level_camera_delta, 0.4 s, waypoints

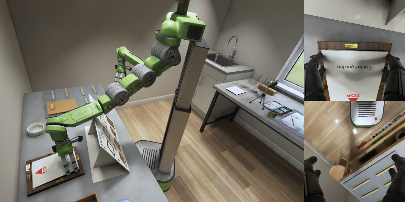R -172 704 1318, 0 100 0, -14 0 -99, 126, tips 18 -92 134, 18 92 134, -18 92 134, -18 -93 134. L -319 811 564, 9 100 5, 53 0 -85, 126, tips 19 80 143, 18 -80 143, -18 -80 143, -18 80 143. Base. Camera 845, 8 55 83, 99 -15 0

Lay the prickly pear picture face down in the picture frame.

Ri500500500m500500500r500500500 L497503498499500501500t500471508i500543509m500543509r500458509 B500500500
